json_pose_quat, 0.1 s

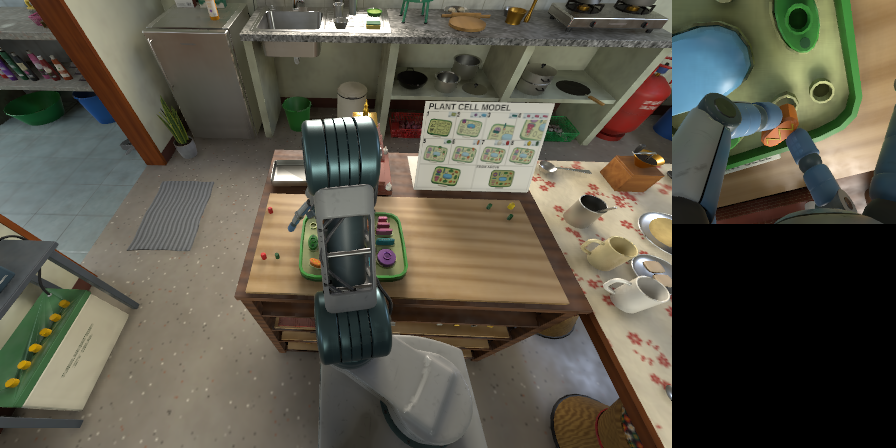R 541 193 75, 5 2 -100, 91 41 5, 13, tips 0 -16 158, 112 0 147, 0 16 158, -112 0 148. Base. Camera 14 163 742, 60 0 -80, 0 -100 0
{"arm": {"position": [0.541, 0.193, 0.075], "rotation": [0.015, 0.542, 0.840, 0.021], "gripper": 0.013, "thumb": [0.000, -0.016, 0.158], "index": [0.112, 0.000, 0.147], "middle": [0.000, 0.016, 0.158], "ring": [-0.112, 0.000, 0.148]}, "base": [0.000, 0.000, 0.000]}

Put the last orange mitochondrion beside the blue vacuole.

{"arm": {"position": [0.542, 0.193, 0.073], "rotation": [0.016, 0.542, 0.840, 0.027], "gripper": 0.000, "thumb": [0.000, -0.011, 0.156], "middle": [0.000, 0.009, 0.155]}}
